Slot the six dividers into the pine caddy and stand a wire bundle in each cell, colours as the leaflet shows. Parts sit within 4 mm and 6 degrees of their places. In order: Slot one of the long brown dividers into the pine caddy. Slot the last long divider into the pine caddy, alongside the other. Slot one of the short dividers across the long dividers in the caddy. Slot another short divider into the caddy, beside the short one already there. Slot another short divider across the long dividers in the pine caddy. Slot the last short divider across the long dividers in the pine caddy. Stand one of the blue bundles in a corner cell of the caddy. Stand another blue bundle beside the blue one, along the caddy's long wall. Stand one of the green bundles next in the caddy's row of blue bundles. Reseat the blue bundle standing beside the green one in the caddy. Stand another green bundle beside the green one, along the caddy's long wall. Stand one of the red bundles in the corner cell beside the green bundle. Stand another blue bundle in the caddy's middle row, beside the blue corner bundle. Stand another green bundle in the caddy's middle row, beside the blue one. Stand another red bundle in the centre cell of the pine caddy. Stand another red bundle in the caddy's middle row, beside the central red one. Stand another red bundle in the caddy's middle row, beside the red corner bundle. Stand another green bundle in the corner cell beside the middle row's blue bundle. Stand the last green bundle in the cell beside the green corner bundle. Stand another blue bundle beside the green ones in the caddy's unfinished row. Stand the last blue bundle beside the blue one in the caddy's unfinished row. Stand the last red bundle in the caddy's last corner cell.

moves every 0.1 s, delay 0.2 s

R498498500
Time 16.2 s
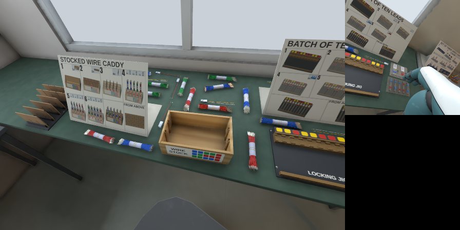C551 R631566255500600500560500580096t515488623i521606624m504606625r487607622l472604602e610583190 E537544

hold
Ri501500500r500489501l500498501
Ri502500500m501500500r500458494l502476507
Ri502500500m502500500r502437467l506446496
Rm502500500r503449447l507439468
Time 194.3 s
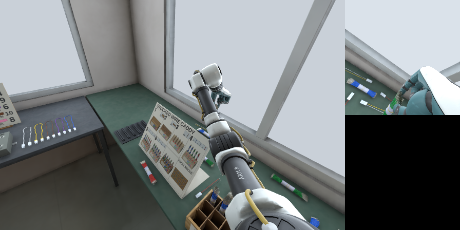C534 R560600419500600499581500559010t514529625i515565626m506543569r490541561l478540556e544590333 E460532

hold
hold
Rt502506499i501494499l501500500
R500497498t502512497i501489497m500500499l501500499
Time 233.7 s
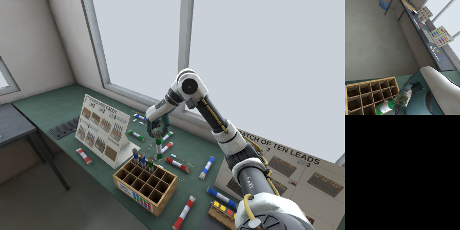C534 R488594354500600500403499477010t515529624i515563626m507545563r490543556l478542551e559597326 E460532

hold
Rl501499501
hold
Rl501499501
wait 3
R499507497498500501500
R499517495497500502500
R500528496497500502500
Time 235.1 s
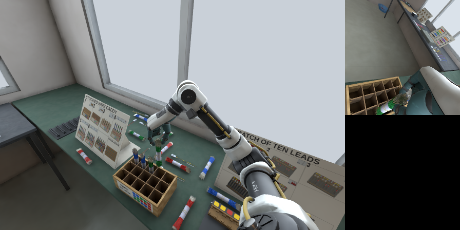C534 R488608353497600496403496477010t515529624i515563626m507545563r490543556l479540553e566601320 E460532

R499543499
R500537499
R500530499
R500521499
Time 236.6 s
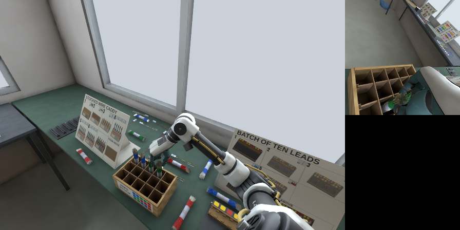C534 R488636353497600496403496478010t515529624i515563626m507545563r490543556l479540553e566613311 E460532

Rt500509498i501491498l500499501
Rt500499500i500499500l500500501
Rt500498500i500502500l500501500
Rt500496500i500504500l500501500
Rt500495500i500506500m500500502r500499502l501500501
Rm500499505r500498506l500500503
Rt501499500m500500506r500499504
Ri500500499m499500506r500497504l500500503
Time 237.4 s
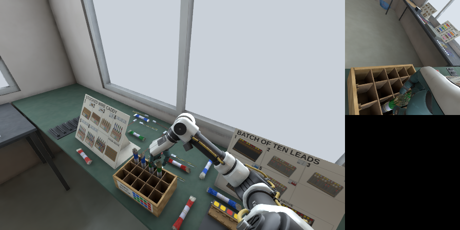C534 R488636353497600496403496478019t514523624i515570626m507544565r490542558l478540554e566613311 E460532

Rm499500503r500498504
Rm500500502r500499505l501500502
Rm500500502l501500502
Rm500500502
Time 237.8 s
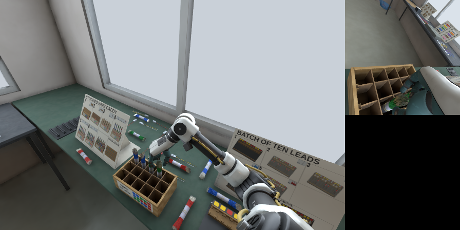C534 R488636353497600496403496478018t515524624i515570625m506544571r490540564l478540557e566613311 E460532

Rm500500502
R500497499t500499500i500501500m500500502l500499501
R500488499
R499477500
R498473504500502500500m500500501
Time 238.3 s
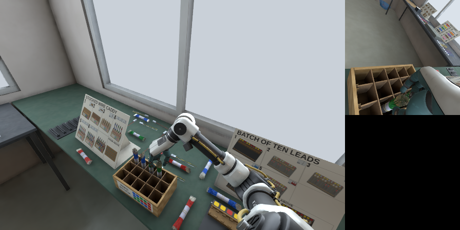C534 R488636353497600496403496478019t515523624i515571625m506544573r490540566l478539559e566612311 E460532

R498475509499505500500
R497483520497511501500
R496490530496516502500
R495498536496518502500
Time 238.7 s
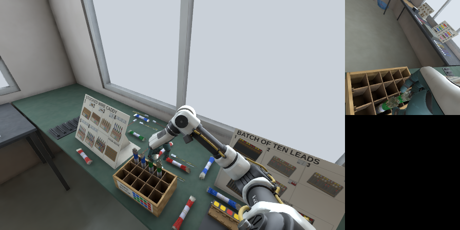C534 R488626356497600495402496482019t515523624i515571625m506544574r490540566l478539560e565609315 E460532

R496502537496519502500
R496506537496520501500
R497509536495520501500
R497512534495519501500
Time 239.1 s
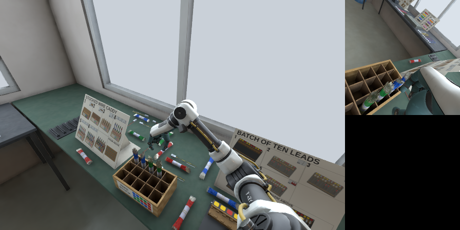C534 R486626373492599489401493512019t515523624i515571625m506544574r490540566l478539560e557611318 E460532

R497513535496520501500
R497514534496520500500
R497515532496519500500
R497515527495517499500
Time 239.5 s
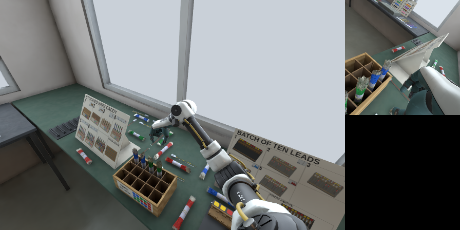C534 R485632387487598484408494539019t515523624i515571625m506544574r490540566l478539560e547612320 E460532

R497515522496515499500
R498513515496512498500
R498511509497509498500
R499505504499505499500
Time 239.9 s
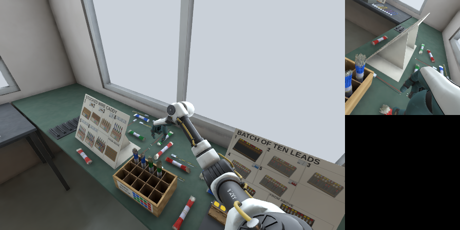C534 R484638396484597481418498557019t515523624i515571625m506544574r490540566l478539560e539612321 E460532

hold
hold
hold
hold
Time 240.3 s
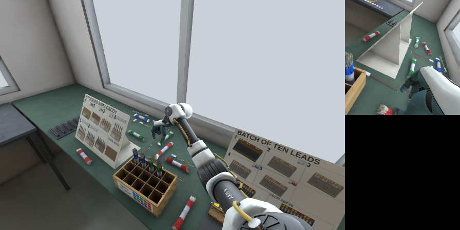C534 R483641398484597480421500562019t515523624i515571625m506544574r490540566l478539560e537612321 E460532

hold
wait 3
R500506497
R499516496500501500500
R498528495
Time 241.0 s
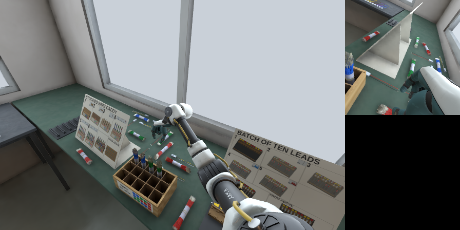C534 R483641398484597480421500561019t515523624i515571625m506544574r490540566l478539560e537613321 E460532

R497534494500502500500
R497539493
R496538494
R497535494
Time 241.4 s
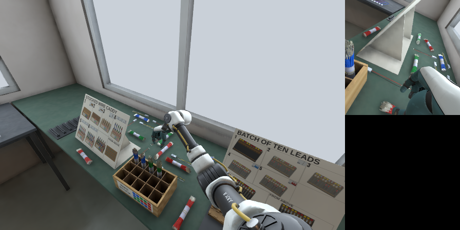C534 R482653397484597480422500563019t515523624i515571625m506544574r490540566l478539560e536617317 E460532

R497528495
R498520496
R498513496
R499506497
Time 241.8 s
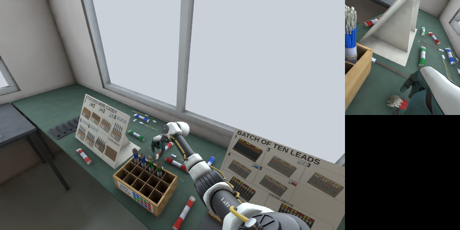C534 R481668395484597480422500563019t515523624i515571625m506544574r490540566l478539560e533620315 E460532

hold
hold
R500497499
hold
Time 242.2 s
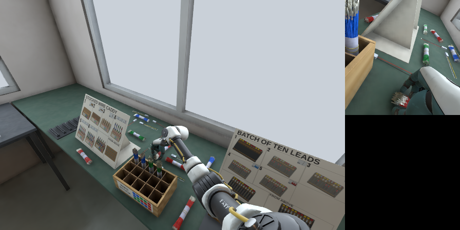C534 R481670395484597480422500563019t515523624i515571625m506544574r490540566l478539560e533620314 E460532

hold
Rt500505500i500496500
hold
Rt500505500
Rt500504500i500496500
Rt500504500i500496500
Rt500504500i500496500
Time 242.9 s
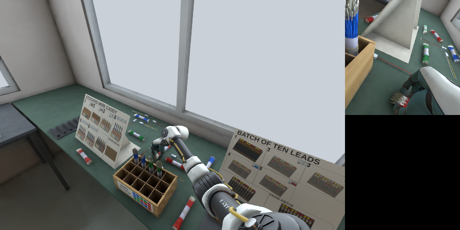C534 R481670395484597480422500563012t515528624i515567625m506544574r490540566l478539560e533620314 E460532

Rt500503499i500498499m500500499l501500499
Ri500498499m500500498r500500498l501501498
Rm500500497r500500497
Rt500504499i500496499m500500497l500500498
Rm500500497r500501498l500500498
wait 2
R500488499
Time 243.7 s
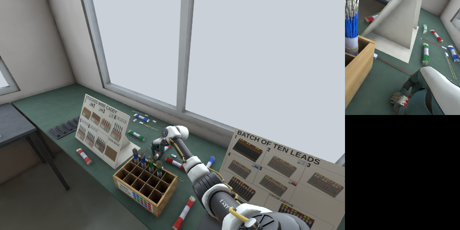C534 R481670395484597480422500563011t515529624i515566625m507544570r490541562l478539556e533620314 E460532

R499476499501500499500
R499463499502500498500
R499455498503500497500
R499448498505500496500
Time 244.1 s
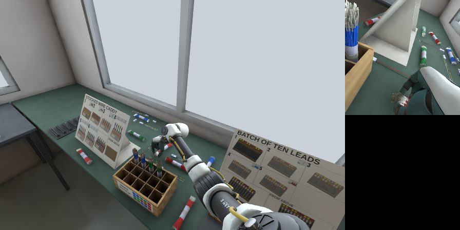C534 R481662395485597481422500563011t515529624i515566625m507544570r490541562l479539556e535620315 E460532

R499446497507500494500
R499449497509500493500
R498456497509500492500
R498466497508500493500
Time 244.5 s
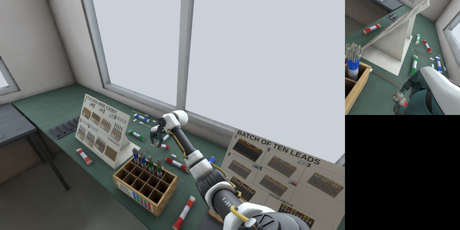C534 R481642395492599491423500563010t515529624i515566625m507544570r490541562l479539556e536618316 E460532

R498473498506499495500
R499485498503499497500
hold
hold
